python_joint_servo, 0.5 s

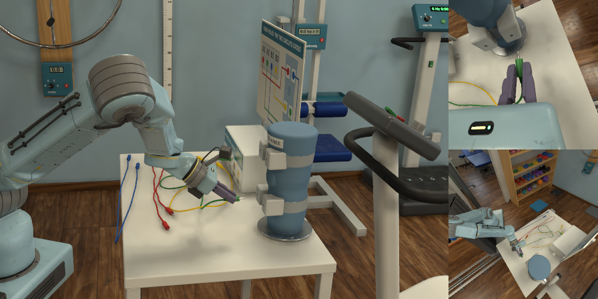R joints 102 49 66 133 -154 75 -76, 325 -446 114, 25 -78 -58, -95 -30 -1, 11. Torso joints 527. Base. Camera -817 -719 673, 91 23 -35, 26 -96 4
arm.servo_j([1.786, 0.859, 1.151, 2.315, -2.692, 1.317, -1.326])
arm.gripper.move(0.011)
torso.move(0.527)
base.move(0.000, 0.000, 0.000)

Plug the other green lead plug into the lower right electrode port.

arm.servo_j([1.837, 0.918, 1.169, 2.197, -2.579, 1.067, -1.474])
arm.gripper.move(0.000)
